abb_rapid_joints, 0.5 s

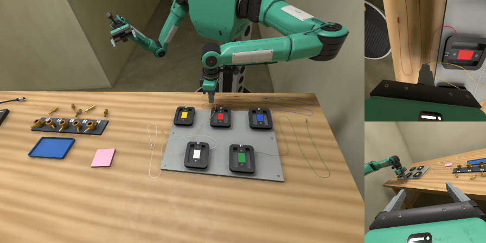R joints 25 25 9 114 -87 80 -27, 576 -229 185, 39 91 -16, 90 -41 -14, 110. L joints 88 62 -89 112 -92 89 -12, 535 327 40, 1 0 -100, 88 48 1, 0. Torso joints 502. Camera 1005 723 586, -40 -55 -74, -71 70 -13
T_ROB_R: MoveAbsJ [25.3,25.4,9.2,113.8,-87.1,80.5,-26.8], vmax, fine, tool0;
T_ROB_R: g_MoveTo 110.0;
T_ROB_L: MoveAbsJ [87.6,62.5,-88.8,112.0,-92.2,88.9,-11.5], vmax, fine, tool0;
T_ROB_L: g_MoveTo 0.0;
Set_torso [502.3];

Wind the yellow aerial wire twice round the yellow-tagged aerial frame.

T_ROB_R: MoveAbsJ [25.3,25.4,9.2,114.0,-87.1,80.4,-26.8], vmax, fine, tool0;
T_ROB_L: MoveAbsJ [88.0,51.2,-89.5,107.8,-91.8,89.3,15.8], vmax, fine, tool0;
T_ROB_L: g_MoveTo 1.0;
